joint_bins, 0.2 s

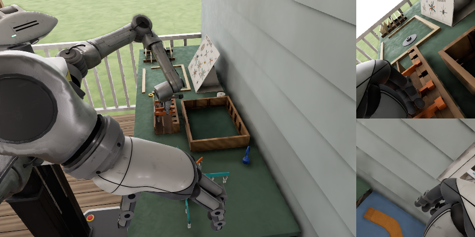R joints 5 96 44 112 99 -99 28, 444 -532 546, 0 0 -100, 100 0 0, 104, tips 9 -10 133, 25 112 135, 7 113 135, -11 113 131. L joints 87 65 -116 111 -112 87 -21, 470 396 80, 0 7 -100, 1 -100 -7, 17, tips 16 -34 134, 26 -67 135, 7 -68 135, -11 -43 71. Torso joints 772. Base. Camera 451 -730 852, 6 80 -59, 99 -10 -4

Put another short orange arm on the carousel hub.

128 128 128 128 128 128 128 255 128 128 128 128 128 128 128 128 128 128 128 128 125 126 128 126 126 127 129 41 128 128 128 128 128 128 128 128 128 128 128 128 128 128 128 128
